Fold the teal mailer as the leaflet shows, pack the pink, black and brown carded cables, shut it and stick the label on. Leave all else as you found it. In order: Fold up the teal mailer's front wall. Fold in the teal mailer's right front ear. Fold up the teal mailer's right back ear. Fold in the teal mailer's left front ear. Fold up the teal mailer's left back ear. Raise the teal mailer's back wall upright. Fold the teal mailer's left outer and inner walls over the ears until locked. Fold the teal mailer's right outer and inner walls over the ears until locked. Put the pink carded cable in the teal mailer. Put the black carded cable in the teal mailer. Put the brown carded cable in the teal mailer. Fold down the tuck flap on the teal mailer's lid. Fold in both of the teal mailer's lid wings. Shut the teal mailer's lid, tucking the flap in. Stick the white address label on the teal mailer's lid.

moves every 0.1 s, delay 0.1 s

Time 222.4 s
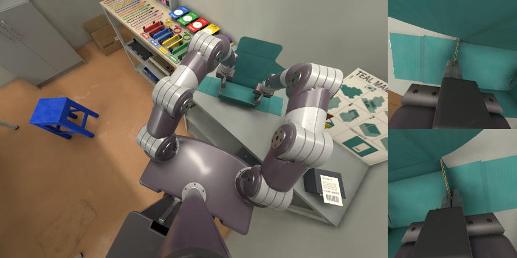C569 R604667372515592536592500462006e580563308 L551662394511596525592500461002e513563337

hold
hold
R501508501
R500502500
R500501500
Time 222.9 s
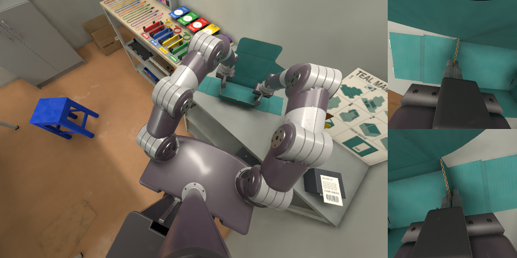C569 R604667372515593535592500462006e580563307 L550662393510596524592500461002e512563336

hold
hold
hold
R500501499499500500531
hold
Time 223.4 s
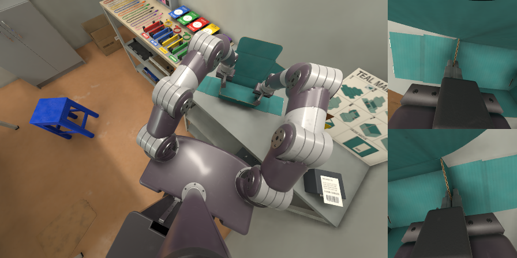C569 R604667371514593534592500462024e579563307 L550662393510597524592500461002e512563336

R500500500
hold
R499499499
R498500494501500500500
R497500489502499500500
